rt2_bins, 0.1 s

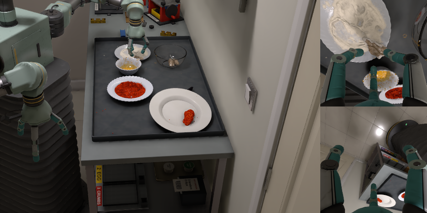R 417 -320 229, 0 0 -100, -50 86 0, 142, tips 0 -82 147, 71 41 147, -71 41 147. L 236 597 67, 1 0 -100, 88 47 0, 54, tips 0 35 146, 30 -18 147, -30 -17 147. Base. Camera 1189 -1066 1108, -35 73 -59, 89 46 3

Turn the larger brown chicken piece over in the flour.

0 128 128 128 128 128 128 0 128 128 128 128 128 128 128 128 128 128 128 128 128 128 128 159 128 128 128 128 128 128 128 128 128 128 128 128
